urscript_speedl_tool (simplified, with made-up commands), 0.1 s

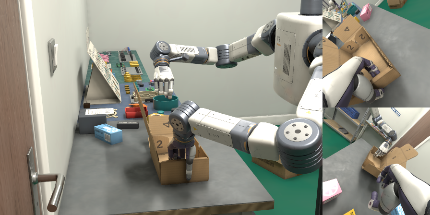R 20 442 1585, 2 98 -22, 11 -22 -97, 14, tips 18 27 106, 18 67 108, 7 44 74, -10 40 66, -22 39 60. L 67 555 1170, 2 99 -10, 9 -10 -99, 36, tips 15 -21 124, 24 -72 125, 6 -73 125, -10 -40 70, -21 -40 59. Base. Camera 582, -1 28 96, 100 2 0

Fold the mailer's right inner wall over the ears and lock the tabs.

right: speedl(in_tool([0.000, 0.000, 0.000, 0.00, 0.00, 0.00]), a=5)
right: rq_move(217)
right: set_thumb([0.000, 0.000, 0.000])
right: set_index([0.000, 0.000, 0.000])
right: set_middle([0.000, 0.000, 0.000])
right: set_ring([0.000, 0.000, 0.000])
right: set_little([0.000, 0.000, 0.000])
left: speedl(in_tool([-0.004, -0.012, -0.011, 0.04, -0.04, -0.04]), a=5)
left: rq_move(151)
left: set_thumb([-0.002, -0.010, 0.000])
left: set_index([0.000, 0.010, 0.000])
left: set_middle([0.000, 0.011, 0.000])
left: set_ring([0.000, 0.000, 0.000])
left: set_little([-0.004, 0.011, 0.008])
set_base([0.000, 0.000, 0.00])
